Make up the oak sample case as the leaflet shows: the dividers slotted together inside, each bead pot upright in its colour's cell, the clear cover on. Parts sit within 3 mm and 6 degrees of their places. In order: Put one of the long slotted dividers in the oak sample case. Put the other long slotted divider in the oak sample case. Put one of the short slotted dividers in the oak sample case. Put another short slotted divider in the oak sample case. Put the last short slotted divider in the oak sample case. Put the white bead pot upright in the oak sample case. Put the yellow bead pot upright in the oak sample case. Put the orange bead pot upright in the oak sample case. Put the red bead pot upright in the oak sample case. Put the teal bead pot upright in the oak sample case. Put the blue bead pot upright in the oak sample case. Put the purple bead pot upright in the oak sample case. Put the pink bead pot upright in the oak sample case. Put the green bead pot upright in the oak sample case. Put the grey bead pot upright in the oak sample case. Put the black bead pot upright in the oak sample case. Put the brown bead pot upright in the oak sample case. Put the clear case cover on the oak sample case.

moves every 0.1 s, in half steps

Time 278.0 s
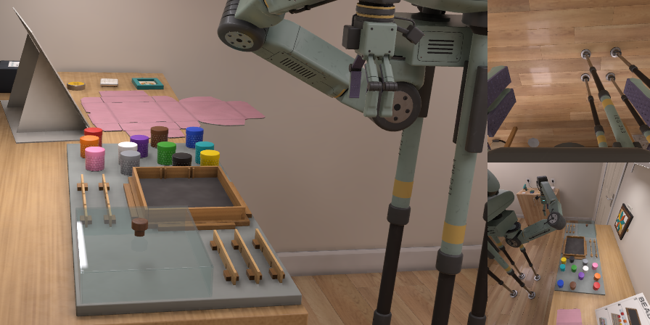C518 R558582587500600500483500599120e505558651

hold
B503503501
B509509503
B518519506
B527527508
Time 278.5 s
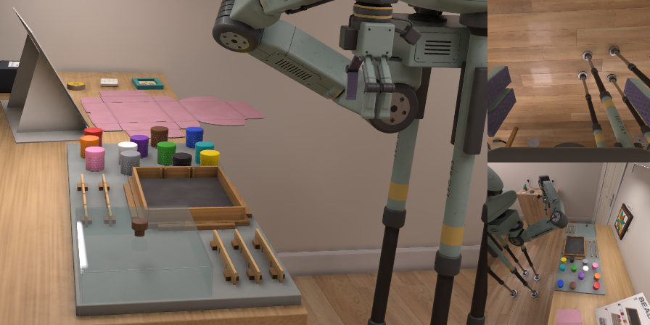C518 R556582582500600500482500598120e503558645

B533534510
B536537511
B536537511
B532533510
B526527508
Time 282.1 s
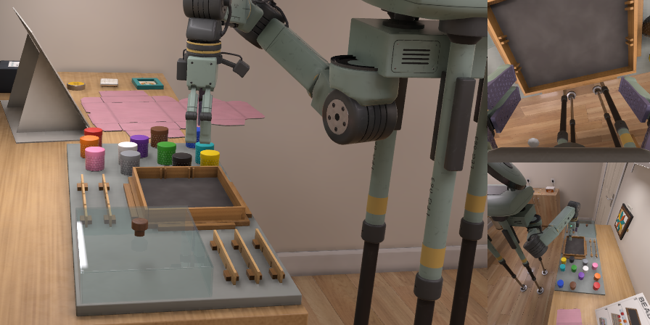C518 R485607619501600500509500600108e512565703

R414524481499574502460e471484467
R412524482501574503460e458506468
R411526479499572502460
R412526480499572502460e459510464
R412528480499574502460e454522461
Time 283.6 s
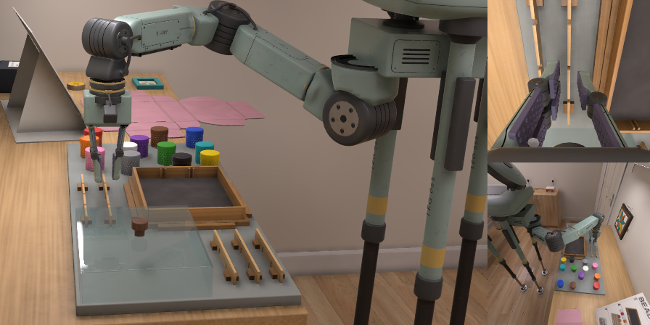C518 R444625610500600500598500522020e494568686

R501556498
R500548500
R500530500
R500512500
hold
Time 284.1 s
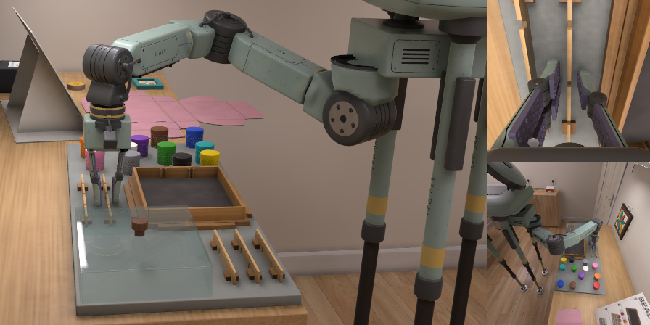C518 R444637610500600500598500522020e493572687

hold
hold
hold
R500500500500500500480
hold
hold
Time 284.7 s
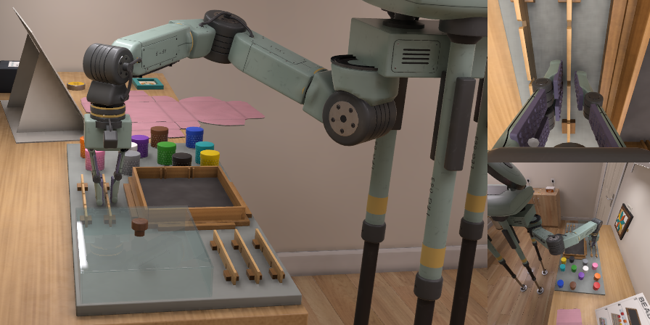C518 R445637610499600500598501522010e493572687

hold
hold
hold
hold
hold
R502482501
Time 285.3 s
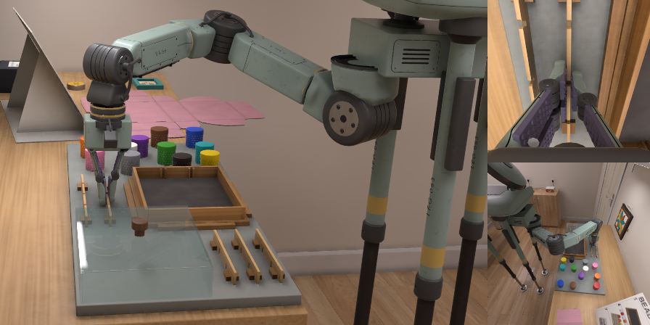C518 R445637610499600500598501522003e493572687

R502452501
R524436504
R560444512498500499500
R592466520496500498500e548488550
R612484524495500498500e548522564
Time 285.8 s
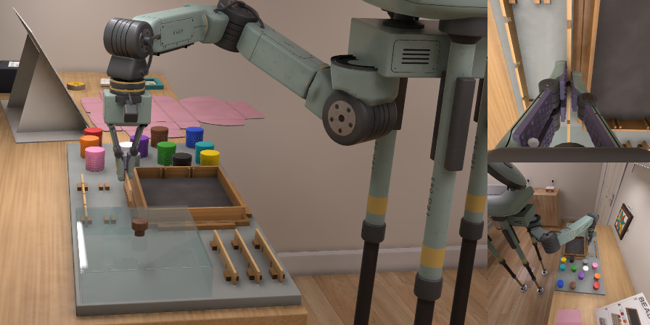C518 R456624612499600499597501522003e500566692

R606498524e542532558
R585506521497500497500e536520543
R554508511
R524508504
R504506500
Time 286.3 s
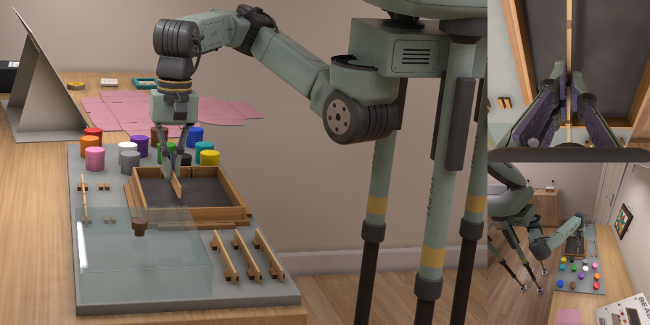C518 R474625617500600496597501522003e508571702

hold
hold
hold
R500502500
R500506500
R501510503
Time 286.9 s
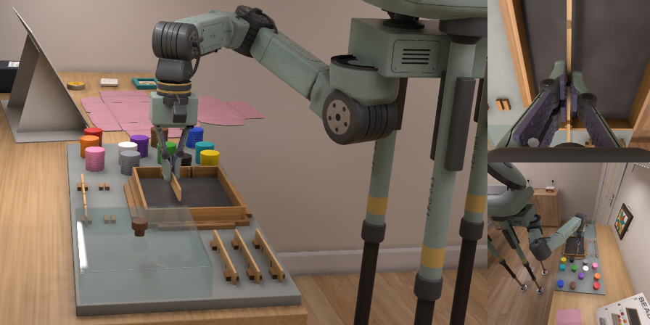C518 R474626616500600496597500522003e508571702

R501510503
R499510502
R499510502
R498508504
R499508502
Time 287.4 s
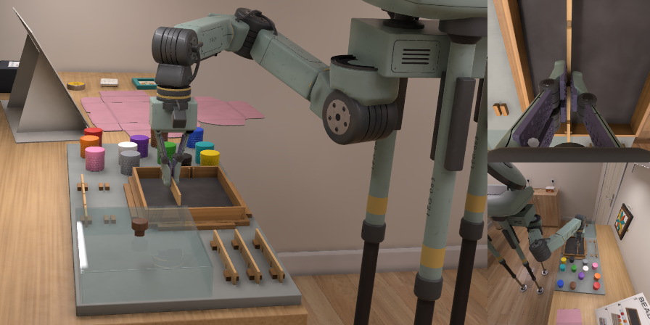C518 R474629617500600496597500522003e508572703

R500510500502500501500
R500512500
R500512500504500502500
R501512498
R501512498502500501500
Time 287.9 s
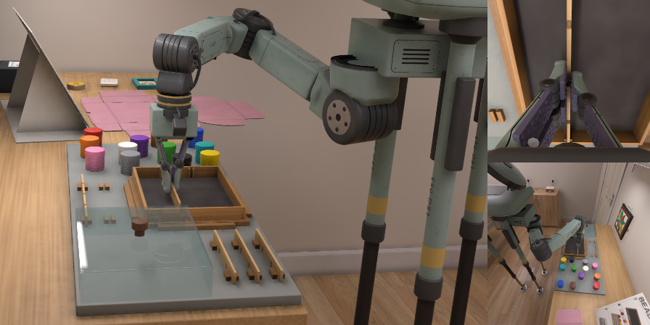C518 R474632617500600499597501522003e507572702

R500510500502500501500
R500510500
R500512500
R500510500
hold
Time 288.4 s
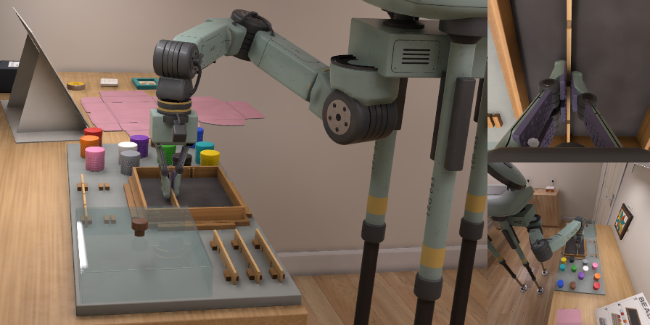C518 R474634617499600499597501522003e506573702

hold
R500502500501500498514
hold
R500502500500500500500
hold
hold
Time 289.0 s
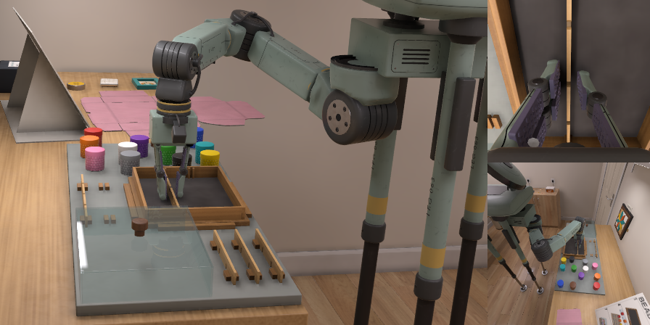C518 R474635617500600500597501522020e506573702

hold
R500492500
R500468500
R490448498
R460448491
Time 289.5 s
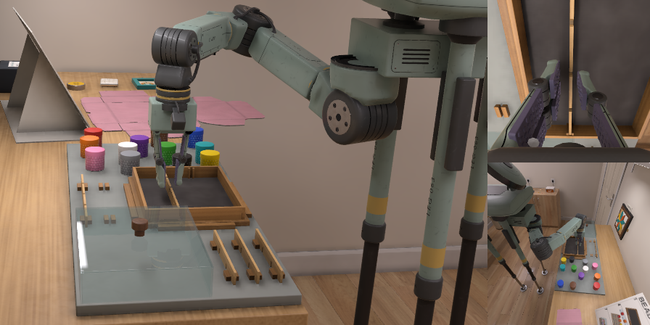C518 R472627616499600500597501522020e507571701

R430462484
R407480478
R393492475
R389500474
R391504475
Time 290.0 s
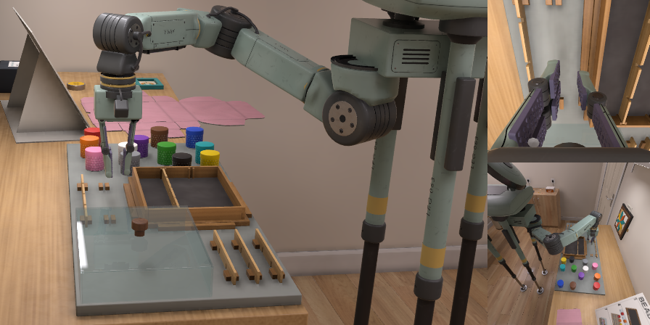C518 R446623610501600500597500522020e495570689

R414510481
R439514485501500503500
R468510492
hold
hold
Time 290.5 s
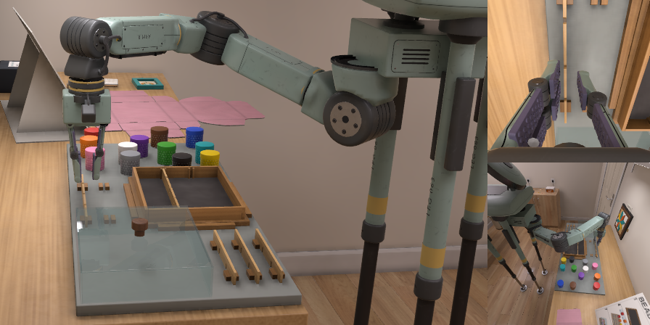C518 R436625608500600500597500522020e489572680

hold
R496526500
R494548499
R494558499
R494550499
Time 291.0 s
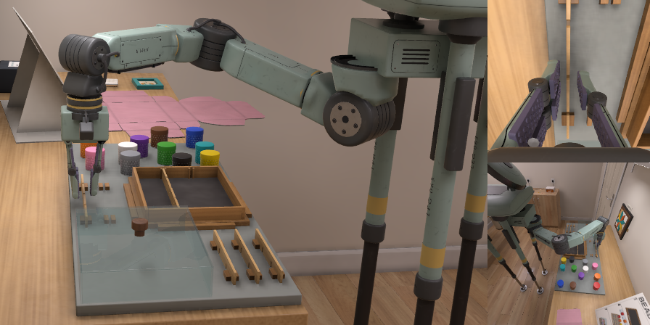C518 R434634608500600500597500522020e488576681

R497532501
hold
hold
hold
hold
R500500500500500500480
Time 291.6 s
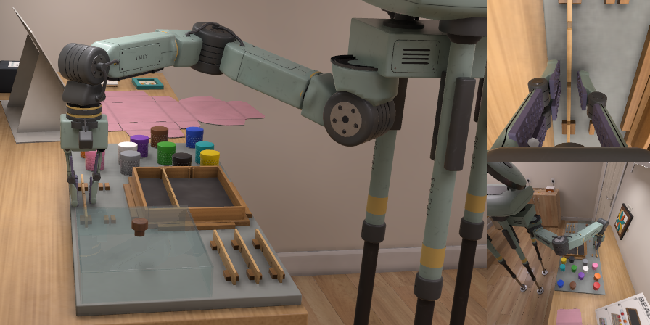C518 R434637608500600500597500522020e488578681

hold
hold
hold
hold
hold
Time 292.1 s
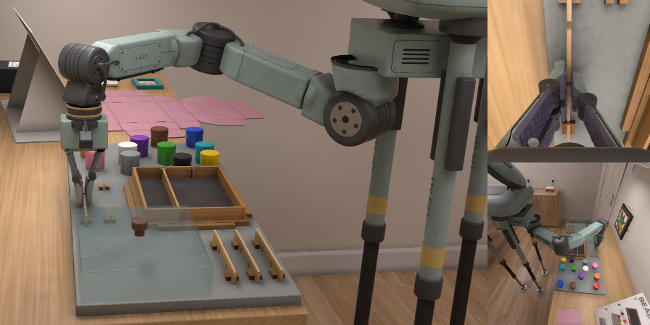C518 R434637608500600500598500522004e488578681

R500494500
R502470501
R508444501
R540438509
R576450517498500499500
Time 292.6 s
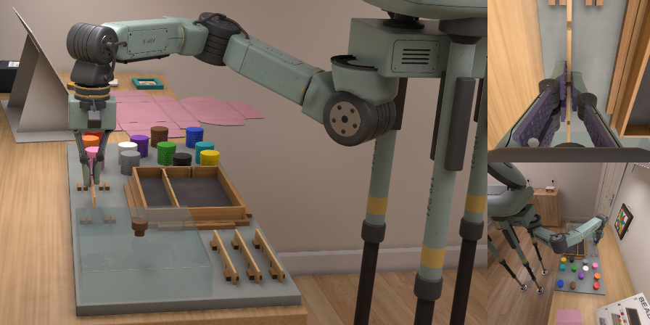C518 R440626609499600500597501522003e490573682

R602472522
R614490525497500497500
R620498526497500497500
R622500527497500497500
R620500526497500497500
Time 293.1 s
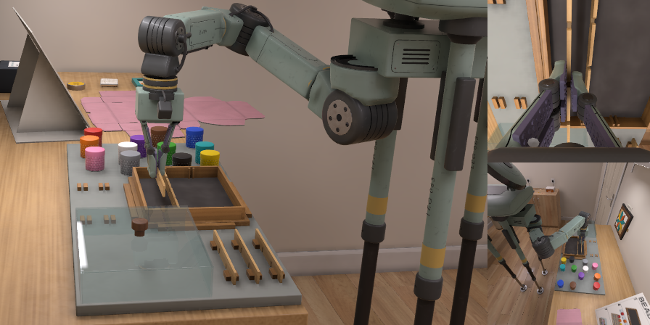C518 R470624616499600497597502522003e505570699

R614502525
R594504521
R568508515499500497500
R534508507
R514508502
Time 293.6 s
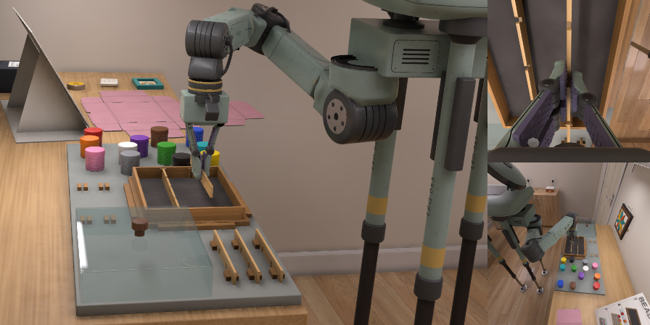C518 R488625620500600496598501522003e516570708

hold
hold
hold
R498504499
R497506501498500499500
R497510501
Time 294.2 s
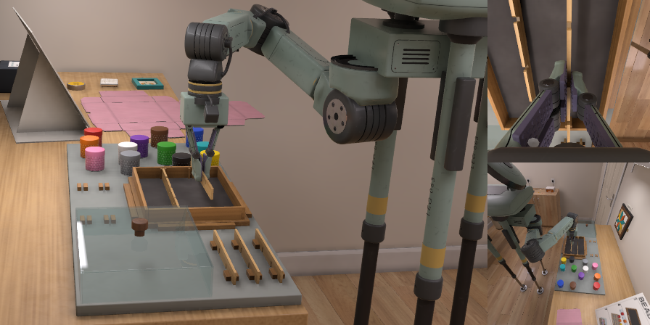C518 R488626620501600496597500522003e516571708

R500510500
R500510500
R499508502
R500508504
R498510504502500501500
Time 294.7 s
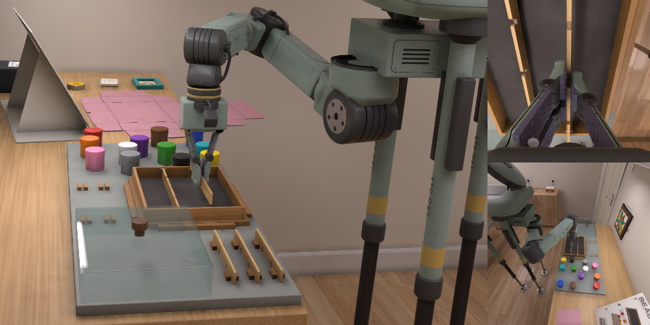C518 R488629620501600496598500522003e516572709

R499510502
R501512498504500502500
R501512498
R501512498504500502500
R501512498504500500500
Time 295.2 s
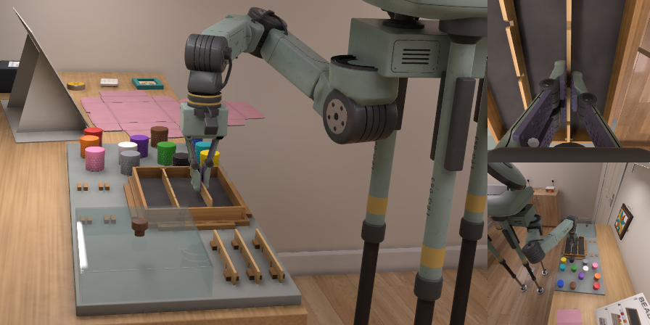C518 R488632620500600498598501522003e515572708

R500512500
R500512500
R500510500
R500508500
hold
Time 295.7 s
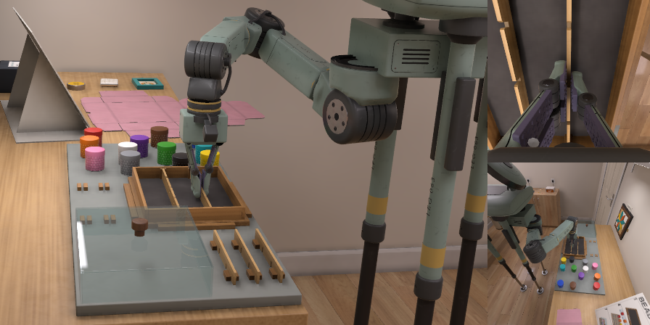C518 R488634620500600500598500522003e513572707

hold
R500502500500500500514
hold
hold
hold
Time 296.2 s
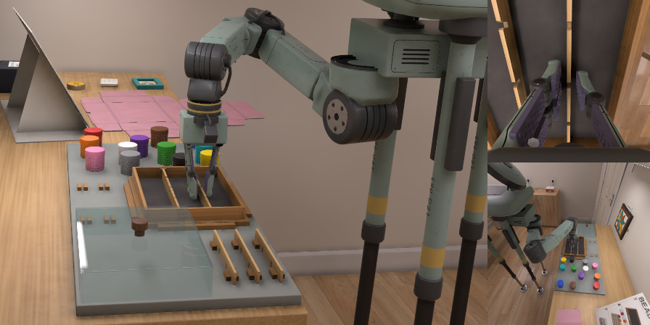C518 R488635620500600500598500522018e513572707

hold
hold
R500492500
R500464500
R501436492
R507430466
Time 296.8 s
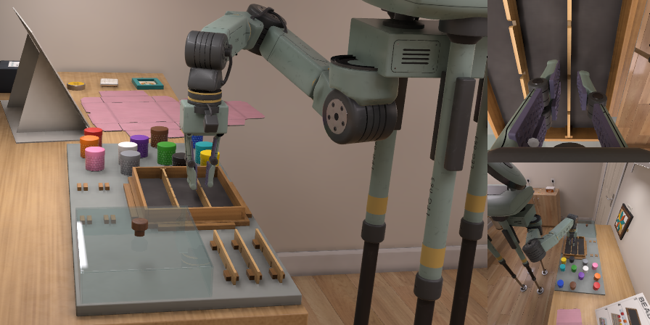C518 R488630620500600500598500522020e514570707

R513442433e454462446
R520466403e421484422
R523484385e406494402
R526496380e404506386
R525498377e419498380
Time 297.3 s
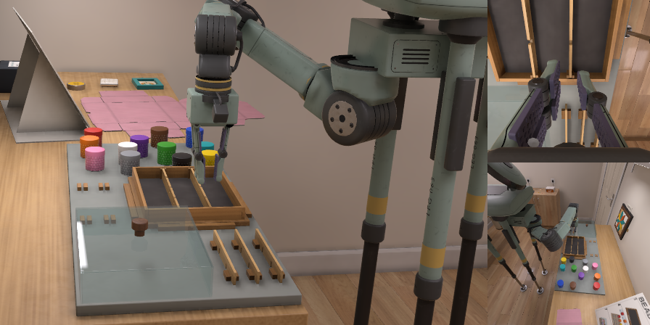C518 R492619598500600500598500522020e495565685

R525502377e426512374
R524502379e439510373
R527504378e457498373
R523508385e476488379
R521524402
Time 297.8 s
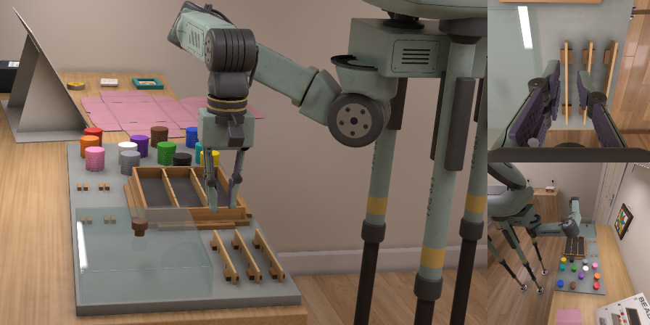C518 R500620563500600501598500522020e481564651

R513534427
R507526459
R501512487
hold
hold
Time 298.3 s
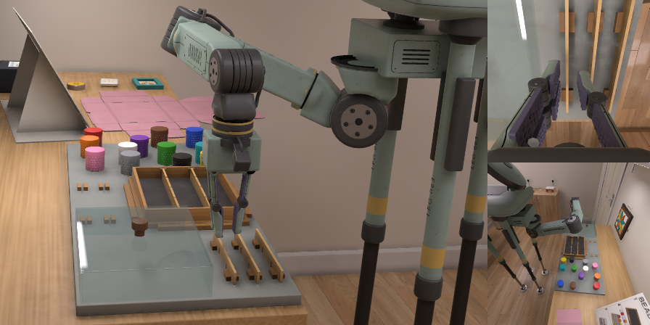C518 R502625553500600500598500522020e479566641

hold
R500504500
R500524500
R499546497
R499556497
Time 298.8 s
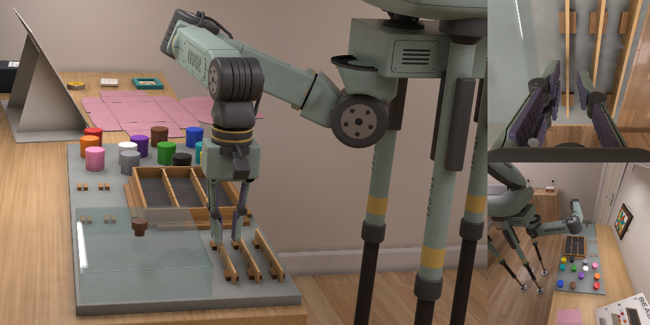C518 R502628553500600500598500522020e479568640

R497550497
R498530499
hold
hold
hold
hold
